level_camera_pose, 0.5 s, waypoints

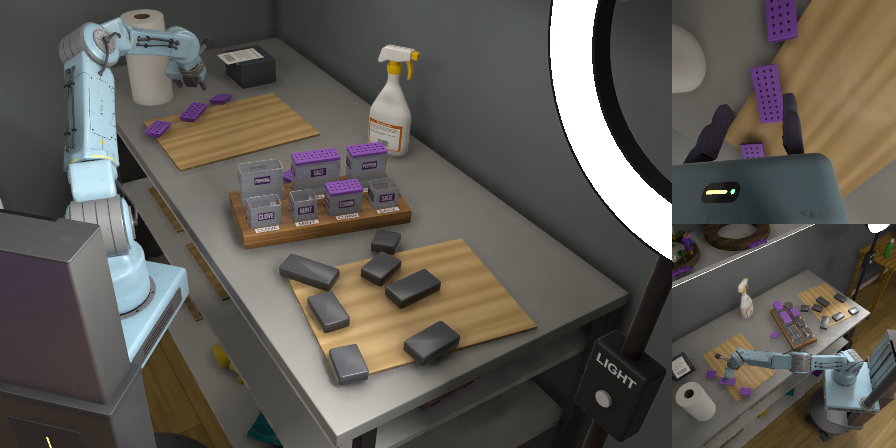R -356 826 1780, 13 83 54, 98 -2 -20, 61. Base. Camera 936, 2 59 81, 100 -3 0
R411707695513583554598498480061 B500500500

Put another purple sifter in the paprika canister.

R409726697514582555597500476061
